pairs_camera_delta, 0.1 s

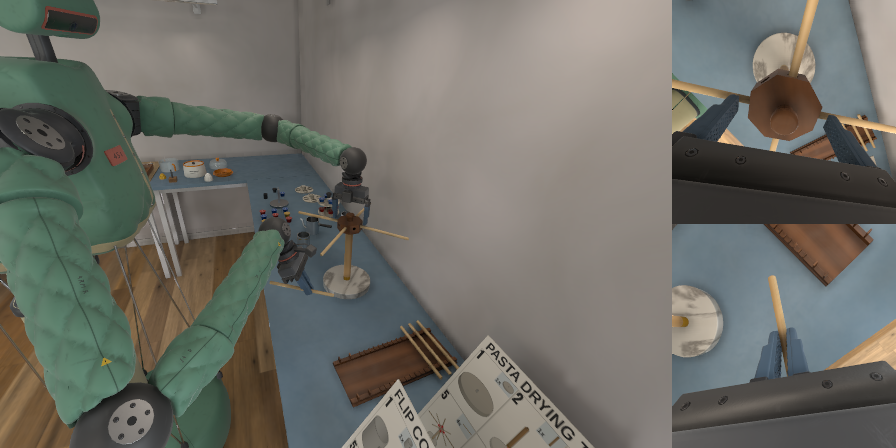R -83 196 904, 41 83 38, -16 48 -86, 9. L 51 -22 1074, -3 88 47, 90 22 -37, 106. Base. Camera 789, 3 -88 -48

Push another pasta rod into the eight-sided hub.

R: position x=-16 y=-43 z=+31 rotation rx=+0.3 ry=-6.3 rz=-4.5 grip=-9 | L: position x=+1 y=+4 z=+3 grip=-40
